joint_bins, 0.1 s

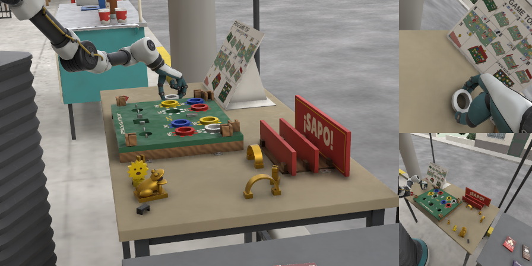R joints 35 12 50 -17 -58 47, 598 -413 23, 0 0 -100, 70 -71 0, 51, tips 15 13 124, 24 79 125, 6 79 125, -10 41 58, -21 40 53. Torso joints 424. Base. Camera -1458 -1247 600, 90 32 -31, 32 -95 -4

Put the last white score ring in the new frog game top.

121 130 146 128 116 133 97 128 128 128 128 128 128 128 128 128 128 128 128 128 128 128 128 128 128 128
